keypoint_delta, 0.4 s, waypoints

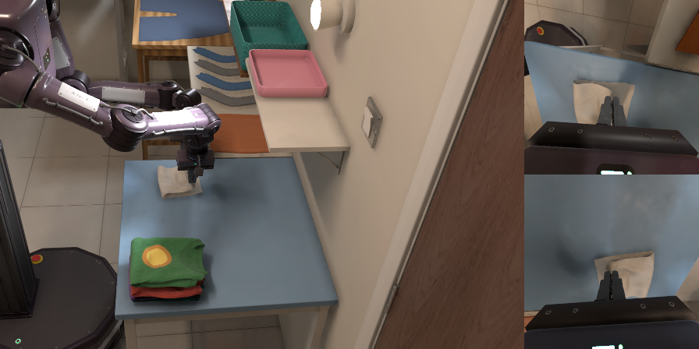R -119 1142 1356, -11 97 20, -97 -6 -26, 2. L -156 1144 1466, -4 99 -14, 97 8 23, 3. Base. Camera 1203, 6 63 77, 100 -9 0

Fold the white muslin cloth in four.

R507507501499500501490499499 L509506502498501500489499498 B500500500
